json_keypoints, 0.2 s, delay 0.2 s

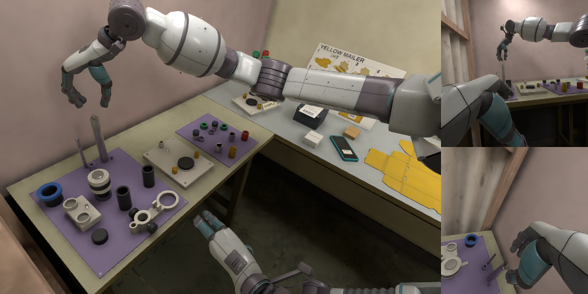R 927 -68 235, -1 0 -100, 91 43 -1, 42, tips 21 27 153, 34 89 154, 9 89 155. L 458 18 30, 32 -60 -74, -89 9 -46, 119, tips 21 14 152, 30 -130 154, 6 -130 154. Base. Camera 402 366 636, 22 -72 -65, -91 -39 13
{"right": {"points": [927.5, -68.2, 354.7, 898.7, -80.8, 234.9, 954.4, -54.6, 234.6], "thumb": [21.3, 27.0, 153.1], "index": [34.0, 89.3, 154.3], "middle": [8.7, 88.7, 154.6]}, "left": {"points": [420.1, 90.1, 118.6, 396.8, 24.4, -1.3, 519.9, 12.2, 62.1], "thumb": [21.4, 13.5, 151.9], "index": [29.9, -129.7, 153.6], "middle": [5.8, -130.2, 154.5]}, "base": [0.0, 0.0, 0.000]}

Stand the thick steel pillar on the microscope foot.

{"right": {"points": [929.5, -66.8, 347.7, 901.6, -79.6, 227.7, 957.6, -53.5, 227.8], "thumb": [21.4, 26.7, 153.1], "index": [34.0, 89.4, 154.3]}, "left": {"points": [419.9, 89.8, 118.7, 396.7, 24.2, -1.2, 519.7, 11.9, 62.2], "thumb": [21.3, 13.5, 151.9], "index": [30.0, -129.6, 153.6], "middle": [5.8, -130.1, 154.5]}, "base": [0.1, -0.3, 0.000]}
